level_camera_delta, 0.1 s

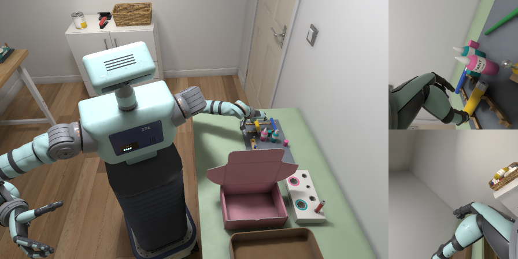R -320 535 232, 99 -10 10, 10 2 -99, 81, tips 13 -10 103, 18 89 104, 3 90 105. L 327 935 965, 17 88 43, -98 21 -4, 33, tips 13 -8 105, 13 -70 106, 6 -37 62. Base. Camera 1804, -1 72 70, 100 2 0

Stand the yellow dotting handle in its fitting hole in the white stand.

R500500500 L500509500500500500496t500496500i500502500m500500500 B500500500
